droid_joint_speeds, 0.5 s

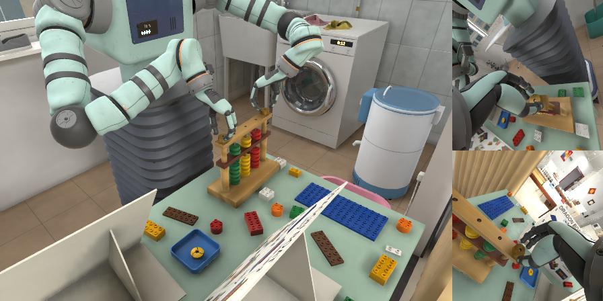R joints 42 33 -50 128 65 -129 115, 406 -80 940, 0 0 -100, 100 2 0, 23, tips 9 21 104, 22 57 105, 4 57 105. L joints 57 43 -52 95 139 -109 -46, 395 111 940, 0 0 -100, 74 67 0, 23, tips 20 -20 104, 21 -57 106, 4 -54 105. Torso joints 292. Base. Camera 864 -548 1320, -58 60 -55, 74 68 -3

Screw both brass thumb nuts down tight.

[0.00, 0.32, 0.24, 0.33, 0.31, 0.23, -0.47, 0.25, 0.005, -0.031, 0.000, -0.003, 0.033, 0.000, 0.002, 0.031, 0.000, -0.09, 0.37, 0.17, 0.44, -0.02, 0.30, 0.36, 0.26, -0.011, 0.027, 0.000, -0.002, -0.031, 0.000, 0.003, -0.036, 0.000, 0.000, 0.000, 0.000, 0.000]
